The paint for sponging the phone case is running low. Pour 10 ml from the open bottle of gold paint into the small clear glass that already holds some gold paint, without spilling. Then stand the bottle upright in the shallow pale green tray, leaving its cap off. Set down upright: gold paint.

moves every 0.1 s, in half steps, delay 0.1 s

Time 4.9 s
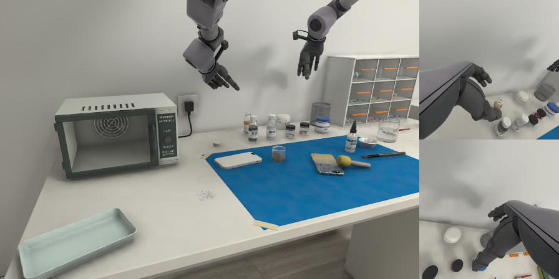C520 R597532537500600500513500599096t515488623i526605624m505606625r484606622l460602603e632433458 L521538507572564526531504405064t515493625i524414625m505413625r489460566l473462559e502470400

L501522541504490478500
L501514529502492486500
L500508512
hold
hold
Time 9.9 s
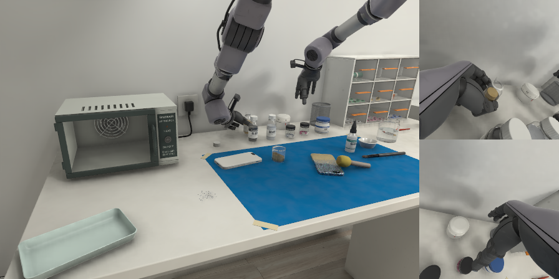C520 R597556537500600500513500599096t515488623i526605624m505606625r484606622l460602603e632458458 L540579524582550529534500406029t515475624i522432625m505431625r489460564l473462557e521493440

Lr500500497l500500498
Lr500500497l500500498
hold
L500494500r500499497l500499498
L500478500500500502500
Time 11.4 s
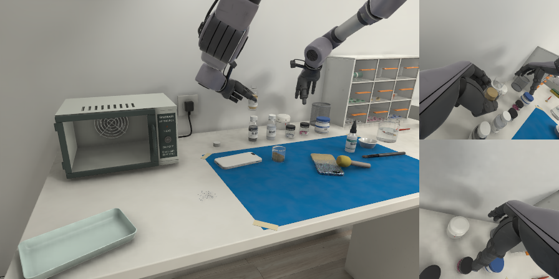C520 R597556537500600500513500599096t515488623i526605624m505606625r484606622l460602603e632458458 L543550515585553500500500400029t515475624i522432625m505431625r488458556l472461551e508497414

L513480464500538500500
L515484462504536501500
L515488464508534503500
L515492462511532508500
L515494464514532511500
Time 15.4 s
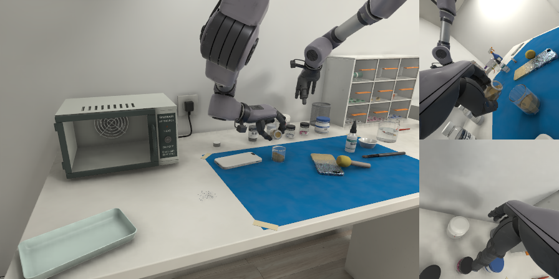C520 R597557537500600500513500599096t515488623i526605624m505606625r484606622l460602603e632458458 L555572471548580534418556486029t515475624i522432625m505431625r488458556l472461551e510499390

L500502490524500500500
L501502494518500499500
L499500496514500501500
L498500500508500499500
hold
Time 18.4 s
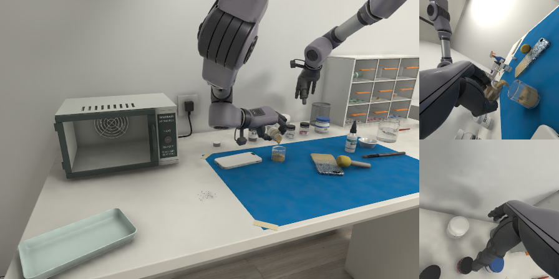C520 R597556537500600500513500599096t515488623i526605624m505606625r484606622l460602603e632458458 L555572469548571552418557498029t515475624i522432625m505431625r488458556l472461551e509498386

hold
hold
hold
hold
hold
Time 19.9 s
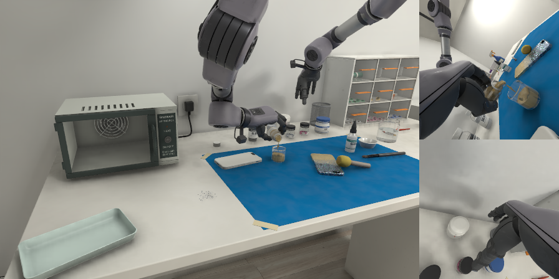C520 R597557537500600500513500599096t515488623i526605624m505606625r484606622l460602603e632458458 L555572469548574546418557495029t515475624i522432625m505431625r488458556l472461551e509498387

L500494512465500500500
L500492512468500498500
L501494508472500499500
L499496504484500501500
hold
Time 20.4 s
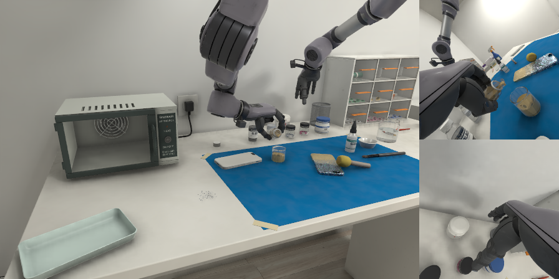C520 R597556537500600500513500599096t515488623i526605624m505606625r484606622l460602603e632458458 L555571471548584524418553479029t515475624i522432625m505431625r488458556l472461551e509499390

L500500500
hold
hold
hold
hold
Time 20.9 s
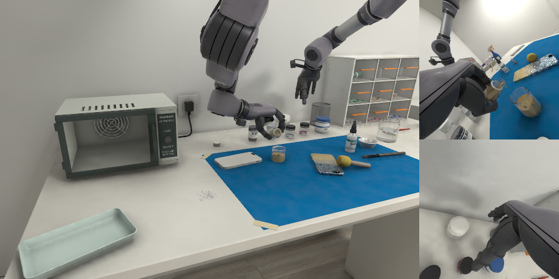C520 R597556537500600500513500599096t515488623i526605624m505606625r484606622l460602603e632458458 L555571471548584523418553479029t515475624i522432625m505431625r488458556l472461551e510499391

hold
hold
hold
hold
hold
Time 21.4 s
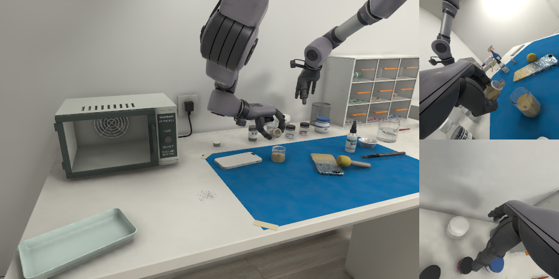C520 R597556537500600500513500599096t515488623i526605624m505606625r484606622l460602603e632458458 L555571471548584523418553479029t515475624i522432625m505431625r488458556l472461551e510499391

hold
L501476496492500499500
L501454494482500499500
L499442494474500499500
L499444494470500499500
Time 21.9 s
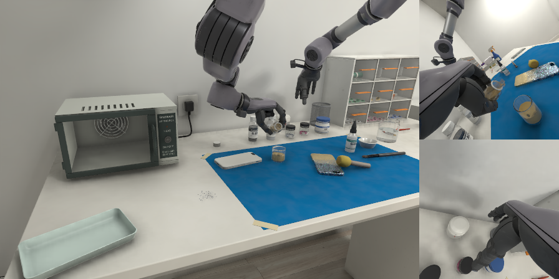C520 R597557537500600500513500599096t515488623i526605624m505606625r484606622l460602603e632458458 L555565470548586516418551474029t515475624i522432625m505431625r488458556l472461551e507498389

L501452494467500500500
L501458496464500500500
L501466496464500498500
L500472498464500498500
L500474498464500500500
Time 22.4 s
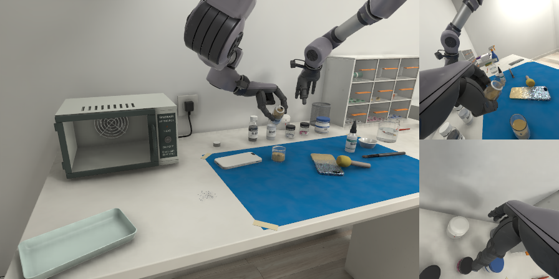C520 R597556537500600500513500599096t515488623i526605624m505606625r484606622l460602603e632458458 L555554467549587488418540459029t515475624i522432625m505431625r488458556l472461551e502495390

L500478500465500500500
L500482500464500500500
L500484500464500500500
L500486500465500500500
L500488500464500500500
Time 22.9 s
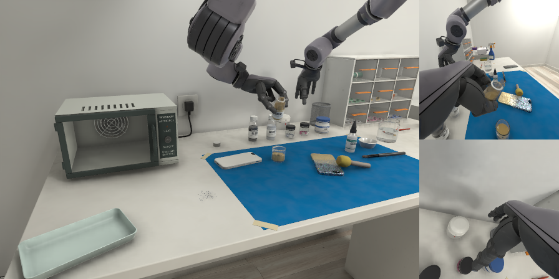C520 R597556537500600500513500599096t515488623i526605624m505606625r484606622l460602603e632458458 L555548466548578460418524448029t515475624i522432625m505431625r488458556l472461551e503496397

L500490500464500500500
L502492500466502498500
L500494500466500498500
L500496500467500500500
L500500498473500501500
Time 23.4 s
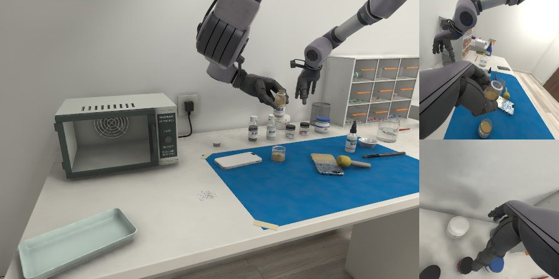C520 R597556537500600500513500599096t515488623i526605624m505606625r484606622l460602603e632458458 L555545465549560437418506443029t515475624i522432625m505431625r488458556l472461551e507498405

L501502496484500501500
L499504496492500501500
hold
hold
hold
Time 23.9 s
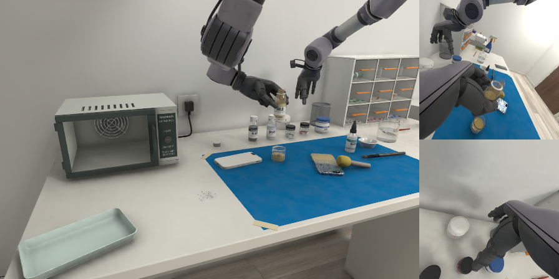C520 R597556537500600500513500599096t515488623i526605624m505606625r484606622l460602603e632458458 L555545464548553430418500443029t515475624i522432625m505431625r488458556l472461551e509499408

hold
B497501498
B491503495
B484506490
B477509486
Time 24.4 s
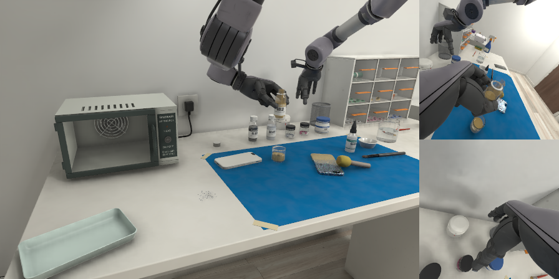C520 R597556536500600500514500599096t515488623i526605624m505606625r484606622l460602603e632458456 L555545464548553430418500443029t515475624i522432625m505431625r488458556l472461551e509499407

B471512482
B464514478
B459516474
B453519470
B449521468
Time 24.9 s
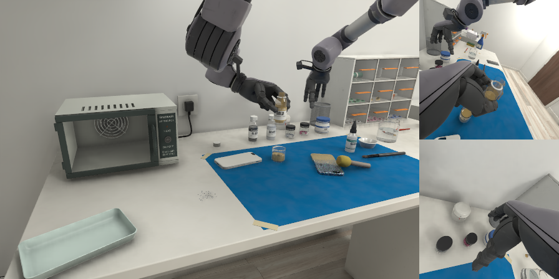C520 R600556517500600500522500598096t515488623i526605624m505606625r484606622l460602603e628458438 L552545449542553426413500450029t515475624i522432625m505431625r488458556l472461551e502499398

B445523465
B442525463
B439526462
B435527459
L498500498 B434527458
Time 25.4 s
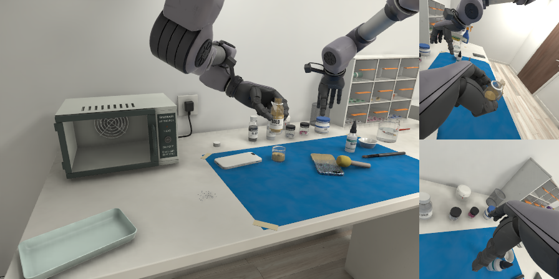C520 R600556488500600500535500594096t515488623i526605624m505606625r484606622l460602603e618458406 L543545426531553421407500463029t515475624i522432625m505431625r488458556l472461551e488499383

B433528457
B434528459
B433529458
B435528459
B436527459
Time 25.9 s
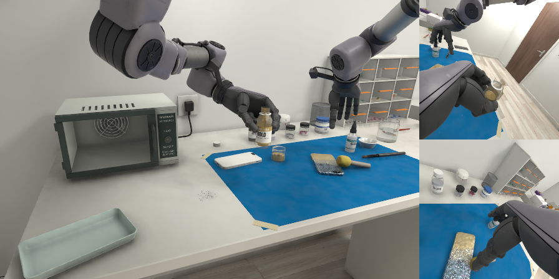C520 R597557456500600500548500588096t515488623i526605624m505606625r484606622l460602603e601458370 L532545404520553418403499476029t515475624i522432625m505431625r488458556l472461551e468499368

B440525462
B444523464
B447522467
B451520470
B456518472
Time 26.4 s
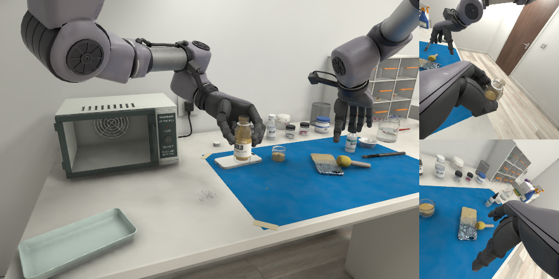C520 R588557424500600500561500579096t515488623i526605624m505606625r484606622l460602603e581458341 L516545382507553416400500491029t515475624i522432625m505431625r488458556l472461551e449499357

B461516475
B468513479
B473511483
B479508487
B487505492
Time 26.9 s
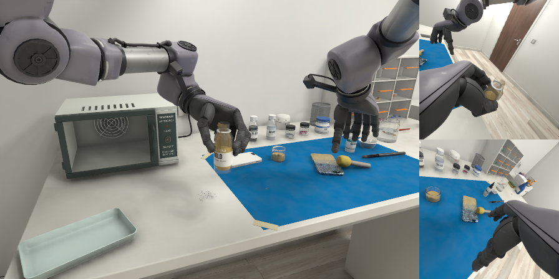C520 R581557408500600500567500574096t515488623i526605624m505606625r484606622l460602603e566458324 L506545372500553415400500500029t515475624i522432625m505431625r488458556l472461551e437499352

B494502496
hold
hold
L476500496500498500500
L449500491500496500500
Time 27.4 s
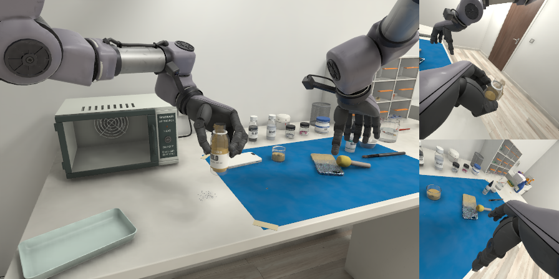C520 R581556406500600500568500573096t515488623i526605624m505606625r484606622l460602603e564458321 L505545371500553415400500500029t515475624i522432625m505431625r488458556l472461551e434499351

L423500486500494500500
L411500484500490500500
L400500482500486500500
L398502480498484500500
L396504479498482500500
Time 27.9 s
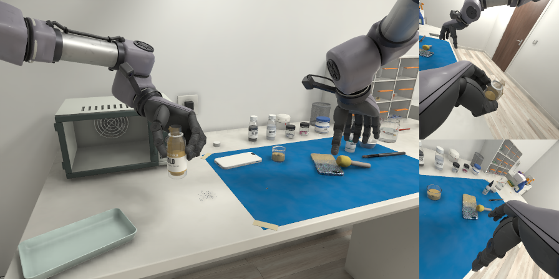C520 R581556406500600500568500573096t515488623i526605624m505606625r484606622l460602603e564458321 L482545367507554416400500492029t515475624i522432625m505431625r488458556l472461551e412487351

L398506482500480500500
L398508482500476500500
L398514482500474500500
L400522482500470500500
L406532481498466500500
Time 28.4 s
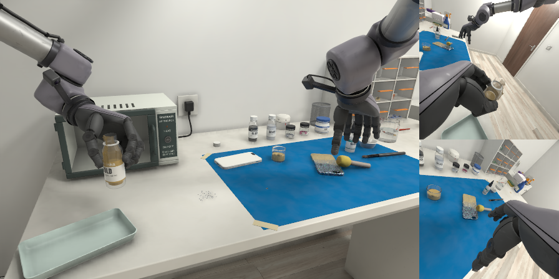C520 R580556406500600500568500573096t515488623i526605624m505606625r484606622l460602603e564458321 L455548363525554419404500470029t515475624i522432625m505431625r488458556l472461551e391464354

L414548482498466500500
L428562483500468500500
L453570490500476500500
L472574495500486500500
L488564498500494500500
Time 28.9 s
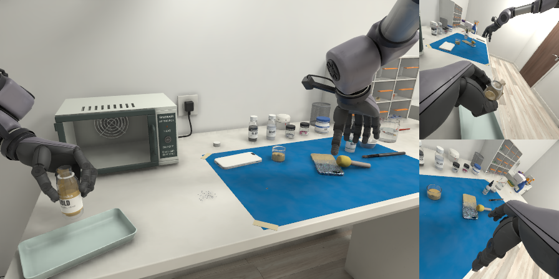C520 R580557406500600500568500573096t515488623i526605624m505606625r484606622l460602603e564458321 L437563360546553429416500445029t515475624i522432625m505431625r488458556l472461551e390467346

L496546497
L498524500
L500508500
hold
hold
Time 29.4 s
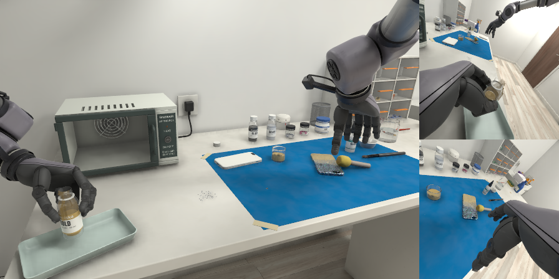C520 R581556406500600500568500573096t515488623i526605624m505606625r484606622l460602603e564458321 L436571359547553430417500444029t515475624i522432625m505431625r488458556l472461551e398478343

L500510502
L502522502
L504526501
L502524500
L500518500
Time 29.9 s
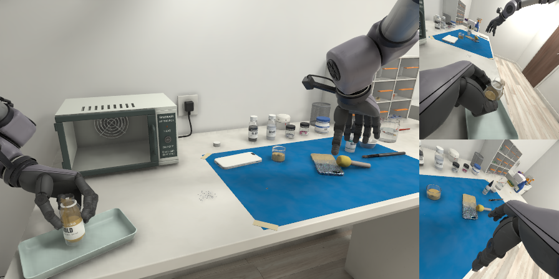C520 R581557406500600500568500573096t515488623i526605624m505606625r484606622l460602603e563458321 L436576359547553430417500444029t515475624i522432625m505431625r488458556l472461551e402482344

L500512500
hold
hold
L500500500
hold
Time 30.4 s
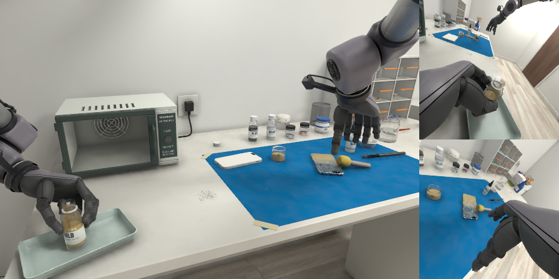C520 R581556406500600500568500573096t515488623i526605624m505606625r484606622l460602603e563458321 L436578359547553430417500444029t515475624i522432625m505431625r488458556l472461551e405485345

hold
L500504500
L500508500
L500498500
hold
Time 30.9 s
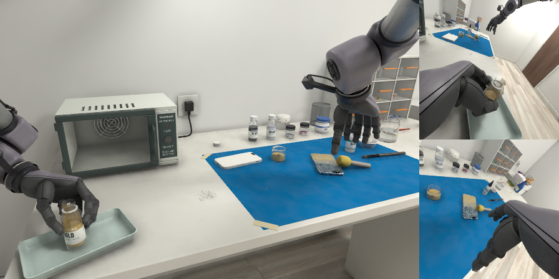C520 R581556406500600500568500573096t515488623i526605624m505606625r484606622l460602603e564458321 L437578359547553430417500444029t516475624i522432625m505431625r488458556l472461551e406485345

hold
hold
hold
hold
Lt500490498i500506499m500505499r500499500l500499500
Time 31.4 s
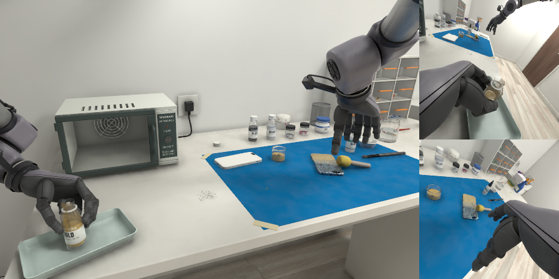C520 R581556406500600500568500573096t515488623i526605624m505606625r484606622l460602603e564458321 L436578359547553430417500444029t515475624i522432625m505431625r488458556l472461551e405485345

Lt500496500i500502500m500502500
Lt500501500i500499500m500500499r500501500l500501500
Lm500499500r500501500l500501500
Li500499500m500499500
Lt500500499i500499500m500499500
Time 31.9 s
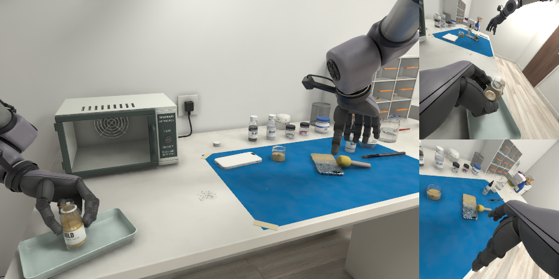C520 R581556406500600500568500573096t515488623i526605624m505606625r484606622l460602603e564458321 L436578359547553430417500444032t515477624i522431625m505430625r488458556l472461551e405485345

Lt500503500i500497500m500497500
Lt500507500i501494500m500494500r500501503l500501502
Lt500505500m500495500r500501505l500501505
Lt500503500i500496500r500502506l500501506
Lr500501506l500501505
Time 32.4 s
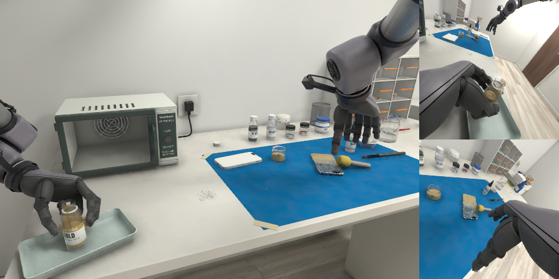C520 R581556406500600500568500573096t515488623i526605624m505606625r484606622l460602603e564458321 L436578359547553430417500444044t515482624i523424625m505424625r489459560l473462555e405485345

Lr500500505l500500503
L498500502t500502500i500499500m500498500l500500502
L492492511t500505500i500495500m500495500
L483482525t500508500i501492500m500492500
L473470540t500508500i501492500m500492500
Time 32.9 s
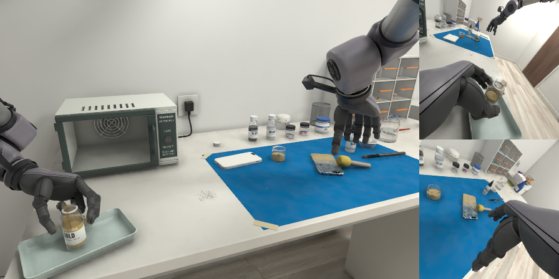C520 R581557406500600500568500573096t515488623i526605624m505606625r484606622l460602603e564458321 L435577361547553430417500444051t515486624i523420625m505420625r489460566l473462559e405484345

L466462551
L464458554
L464458554
L468464545
L476474532
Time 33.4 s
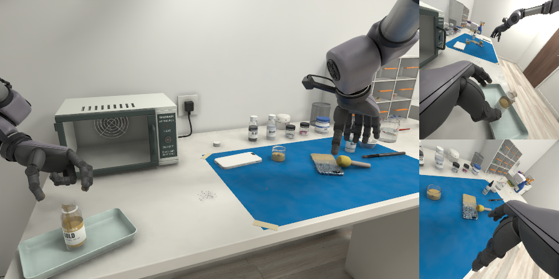C520 R581556406500600500568500573096t515488623i526605624m505606625r484606622l460602603e564458321 L426567374547554430417500444064t515493624i524414625m505413625r489460566l473462559e403479354

L487486518
hold
hold
L500500498
hold
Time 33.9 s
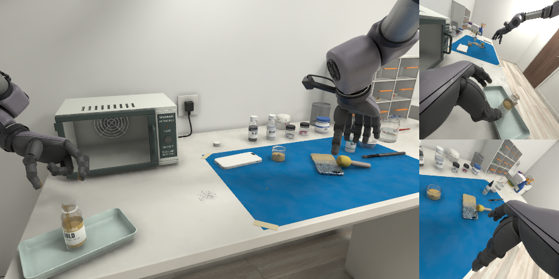C520 R581556406500600500568500573096t515488623i526605624m505606625r484606622l460602603e564458321 L424564378547553430417500444064t515493624i524414625m505413625r489460566l473462559e404477358

hold
hold
hold
hold
hold
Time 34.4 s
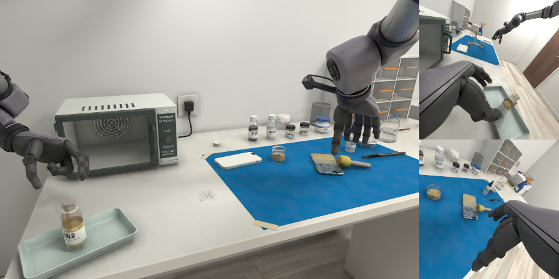C520 R581556406500600500568500573096t515488623i526605624m505606625r484606622l460602603e564458321 L424564378547553430417500444064t515493624i524414625m505413625r489460566l473462559e404477357

hold
hold
hold
hold
hold
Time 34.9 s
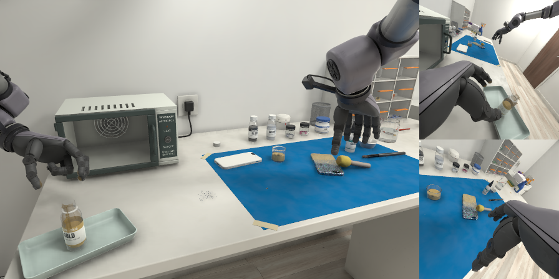C520 R581556406500600500568500573096t515488623i526605624m505606625r484606622l460602603e564458321 L424564378547553430417500444064t515493624i524414625m505413625r489460566l473462559e404477357

hold
hold
hold
hold
hold
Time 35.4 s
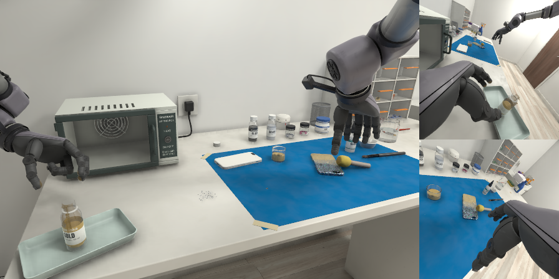C520 R581556406500600500568500573096t515488623i526605624m505606625r484606622l460602603e564458321 L424564378547553430417500444064t515493624i524414625m505413625r489460566l473462559e404477357

done
